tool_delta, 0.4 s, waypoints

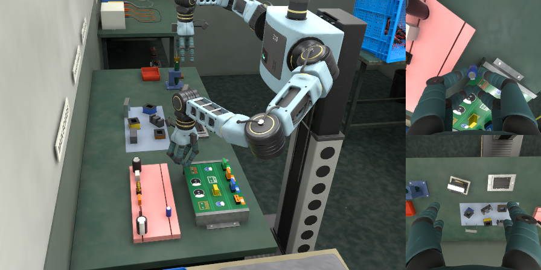R -51 549 1521, 0 100 0, 19 0 -98, 112, tips 19 -66 131, 19 66 131, -19 66 131, -19 -66 131. L -33 750 1054, -3 100 -2, 72 3 69, 9, tips 19 12 130, 19 -14 130, -19 -7 129, -19 3 129. Base. Camera 826, 2 52 85, 100 -4 0

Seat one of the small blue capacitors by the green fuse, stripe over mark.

R500500500 L450565497503497422491t500483492i500527485m500526484r500477483 B500500500
